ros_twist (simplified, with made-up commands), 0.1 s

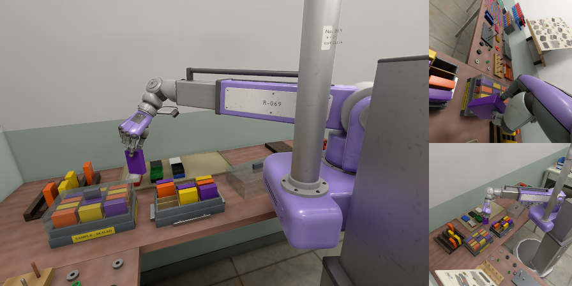R 227 626 204, 10 34 -94, -96 29 0, 2, tips 15 31 122, 16 63 122, 7 32 71, -8 28 65, -17 31 57. Base. Camera -406 340 441, 95 2 -33, 0 -100 -5

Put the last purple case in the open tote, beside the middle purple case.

twist: {linear: {x: -0.012, y: -0.187, z: 0.000}, angular: {x: 0.01, y: -0.02, z: 0.73}}
gripper: {position: 0.000}
thumb: {thumb_x: 0.000, thumb_y: 0.000, thumb_z: 0.000}
index: {index_x: 0.000, index_y: 0.000, index_z: 0.000}
middle: {middle_x: 0.000, middle_y: 0.000, middle_z: 0.000}
ring: {ring_x: 0.000, ring_y: 0.000, ring_z: 0.000}
little: {little_x: 0.000, little_y: 0.000, little_z: 0.000}
cmd_vel: {linear: {x: 0.000, y: 0.000}, angular: {z: 0.00}}
